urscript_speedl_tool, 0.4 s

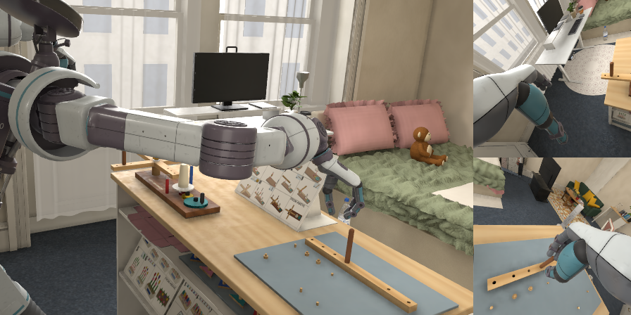R 346 570 1390, -1 100 0, 98 1 -20, 24, tips 21 36 153, 34 80 155, 9 80 155. L -687 373 2094, 0 100 0, -19 0 -98, 119, tips 21 14 152, 30 -130 154, 6 -130 154. Base. Camera 755, 2 29 96, 100 -7 0

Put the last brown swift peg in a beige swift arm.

speedl(in_tool([-0.039, 0.080, 0.035, 0.01, -0.01, 0.06]), a=5) # right
rq_move(204) # right
set_thumb([0.000, 0.000, 0.000]) # right
set_index([0.000, 0.000, 0.000]) # right
set_middle([0.000, 0.000, 0.000]) # right
speedl(in_tool([0.000, 0.000, 0.000, 0.00, 0.00, 0.00]), a=5) # left
rq_move(0) # left
set_thumb([0.000, 0.000, 0.000]) # left
set_index([0.000, 0.000, 0.000]) # left
set_middle([0.000, 0.000, 0.000]) # left
set_base([0.000, 0.000, 0.000])
